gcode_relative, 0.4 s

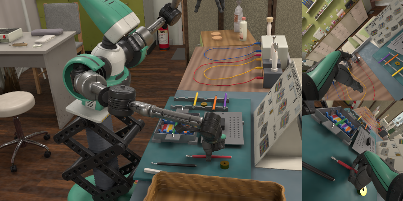R 628 -323 16, 1 0 -100, -16 99 0, 0, tips 18 35 106, 19 54 108, 7 45 64, -10 42 58, -22 41 52. L 481 280 409, 0 0 -100, -100 0 0, 96, tips 15 12 123, 21 -106 124, 4 -106 125, -13 -107 122, -28 -104 102. Base. Camera 893 -1366 765, -37 82 -43, 92 38 -8

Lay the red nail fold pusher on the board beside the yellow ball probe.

T1 G91 G1 X-0.2 Y0.3 Z13.3
